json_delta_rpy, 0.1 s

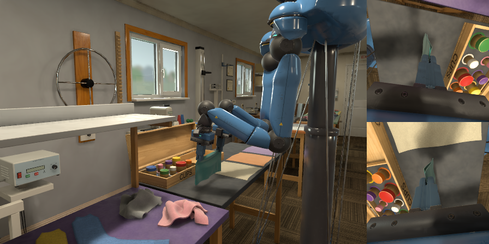R 347 -10 154, 14 -5 -99, -92 36 -15, 2. L 418 177 153, 14 -6 -99, 92 -36 15, 2. Base. Camera 236 1239 441, 23 -97 -12, -97 -23 -1

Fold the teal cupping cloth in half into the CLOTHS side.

{"right": {"position": {"x": -0.9, "y": -7.6, "z": 2.2}, "rotation": {"roll": -0.4, "pitch": -0.9, "yaw": 0.0}, "grip": 0.00}, "left": {"position": {"x": -0.7, "y": -7.4, "z": 1.8}, "rotation": {"roll": -0.1, "pitch": -1.0, "yaw": 0.0}, "grip": 0.01}}
